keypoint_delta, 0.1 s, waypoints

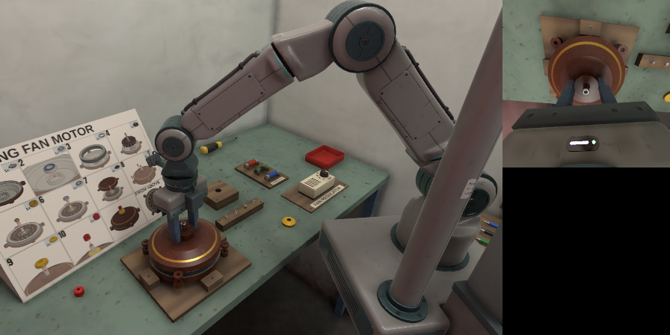R -124 486 543, 0 100 -1, 56 0 83, 43. Camera 590, 3 51 86, 100 -5 0

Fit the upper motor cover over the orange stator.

R499504500506500508495500491
